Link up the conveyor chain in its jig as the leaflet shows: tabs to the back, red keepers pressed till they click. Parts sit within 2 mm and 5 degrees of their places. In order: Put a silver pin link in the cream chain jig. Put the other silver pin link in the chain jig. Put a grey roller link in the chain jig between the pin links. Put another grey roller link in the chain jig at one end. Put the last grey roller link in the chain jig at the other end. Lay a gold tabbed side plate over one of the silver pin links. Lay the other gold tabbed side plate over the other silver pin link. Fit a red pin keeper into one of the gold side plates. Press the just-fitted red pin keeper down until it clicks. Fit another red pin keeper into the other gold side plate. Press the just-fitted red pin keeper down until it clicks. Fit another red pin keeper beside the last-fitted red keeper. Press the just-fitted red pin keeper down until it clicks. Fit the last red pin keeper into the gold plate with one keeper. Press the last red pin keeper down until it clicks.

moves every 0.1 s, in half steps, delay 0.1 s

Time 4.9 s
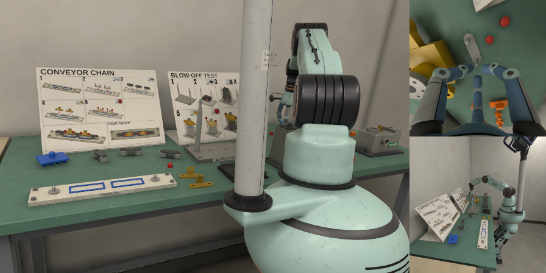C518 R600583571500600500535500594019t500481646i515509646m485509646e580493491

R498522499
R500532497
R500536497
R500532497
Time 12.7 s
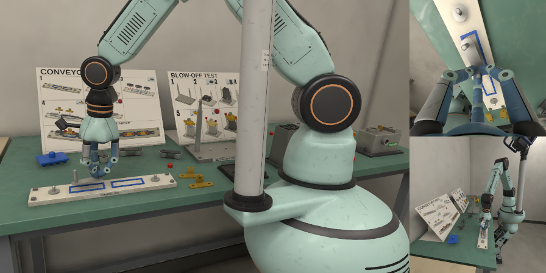C518 R438584421494600499544503590002t500492647i510505647m494504646e502458419

R500514500504508511500t502514492
R500518500506508512500t502514492
R502518501506508512500t502514492
R500510500504506508500t502514492
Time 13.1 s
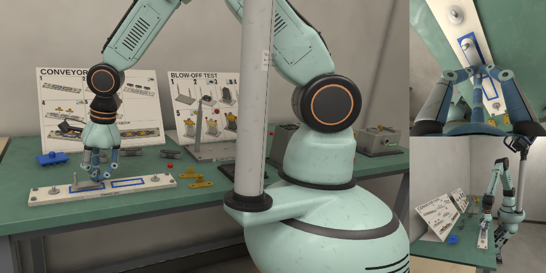C518 R438588421486599504549503587002t500491647i510505647m494504646e502458418

Rt502515492m511494494
R500500500t502515492
Rt502514492
Rt502515491
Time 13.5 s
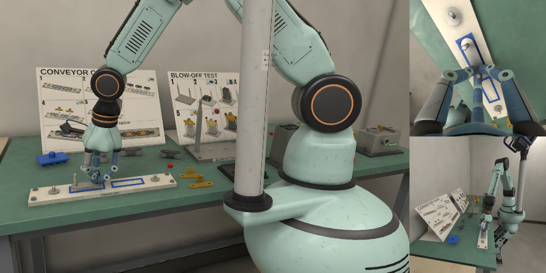C518 R438588421485599505550503587002t500491647i510505647m494504646e502458418

Rt502515491
Rt502515491
Rt502514492
Rt502514492
R500502500t502514492
R498504499501498498500t502514492
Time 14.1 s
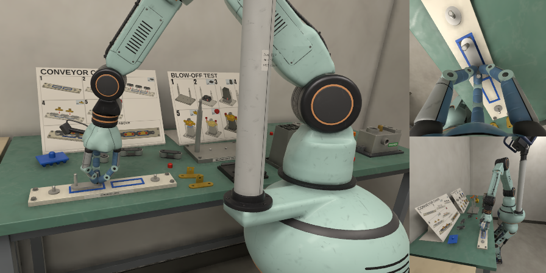C518 R438588421485599505550503587002t500492647i510505647m494504646e501458418

R498504499t502514492
R501504498t502514492
R502504497t502514492
R502502497t502514492
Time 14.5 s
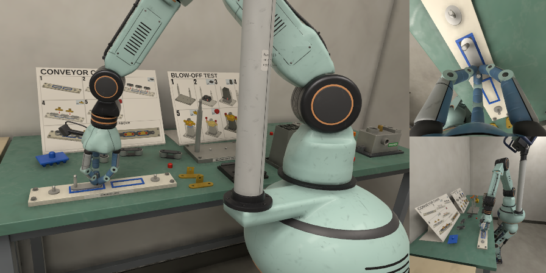C518 R438589421486599505549502587002t500492647i510505647m494504646e501459418

R501502498497500498500t502514492
R502500501492500497500t502514492
R502500504492500497500t502514492
R502500504494500498500t502514492
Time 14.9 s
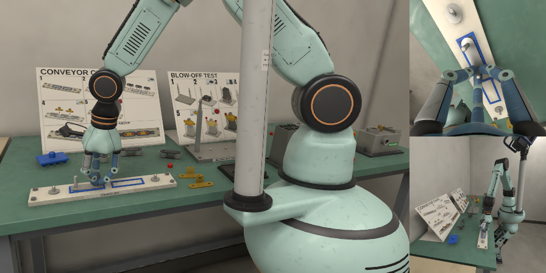C518 R438589420487599502549505587002t500492646i510505647m494504646e501459419

R500502503496500499500t502514491i481485485
R497502500496500499500t502514492
Rt502514492
Rt502514492
